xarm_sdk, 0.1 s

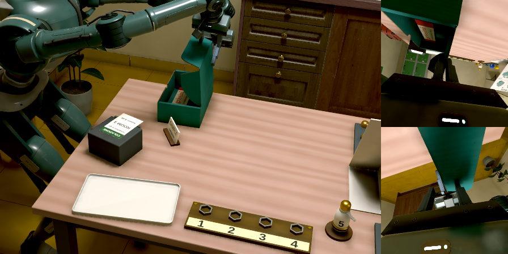R 586 19 233, -5 48 -88, -99 9 10, 48. L 589 47 145, -7 -81 -57, 100 -9 0, 7. Base. Camera 781 -1567 977, -13 82 -56, 98 18 4
right.set_servo_cartesian([585.8, 19.4, 232.7, 173.4, 28.0, -98.2])
right.set_gripper_position(373)
left.set_servo_cartesian([588.9, 47.0, 145.1, 179.6, 54.9, 84.2])
left.set_gripper_position(57)
base.move(0.0, 0.0, 0.0)

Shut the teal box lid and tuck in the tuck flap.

right.set_servo_cartesian([579.2, 21.4, 207.7, 171.7, 27.8, -98.5])
right.set_gripper_position(268)
left.set_servo_cartesian([590.5, 46.9, 148.9, 180.6, 55.7, 85.9])
left.set_gripper_position(2)
base.move(-0.1, 0.1, 0.0)
